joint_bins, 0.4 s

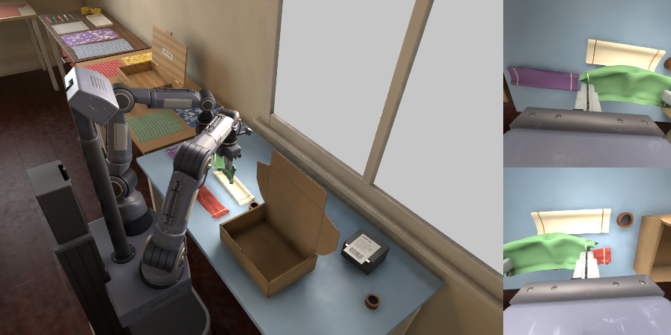R joints -41 32 -7 77 -13 82 38, 441 4 160, 0 0 -100, 0 -100 0, 2. L joints -39 18 -26 89 -12 80 16, 440 165 161, 0 0 -100, 0 -100 0, 2. Torso joints 344. Base. Camera -158 -943 1070, 47 62 -63, 81 -58 3

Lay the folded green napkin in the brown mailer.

128 97 127 155 125 131 126 7 106 119 137 137 126 136 157 7 128 128 128 128
